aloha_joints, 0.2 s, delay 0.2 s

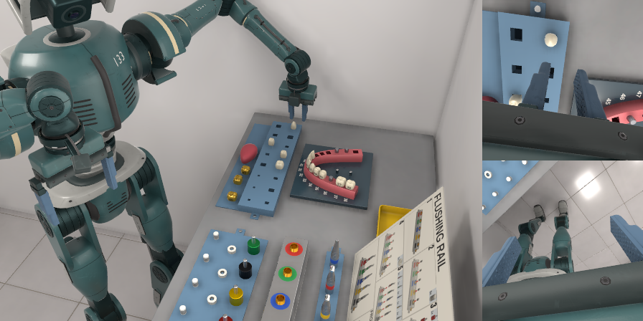R joints 126 55 -100 118 -63 98 -116, 358 -213 371, 0 0 -100, 0 -100 0, 110. L joints 60 105 -89 103 81 -63 -68, 245 601 98, -5 16 -99, 94 34 1, 30. Torso joints 503. Base. Camera 982 -467 923, -54 58 -62, 74 67 -3
[1.043, 1.838, -1.559, 1.790, 1.419, -1.105, -1.192, 0.28, 2.199, 0.951, -1.745, 2.061, -1.092, 1.702, -2.032, 1.00, 0.503, 0.000, 0.000, 0.000]

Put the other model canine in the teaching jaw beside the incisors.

[0.956, 1.853, -1.594, 1.761, 1.390, -1.013, -1.116, 0.28, 2.203, 0.950, -1.743, 2.057, -1.087, 1.707, -2.034, 1.00, 0.500, 0.000, 0.000, 0.000]
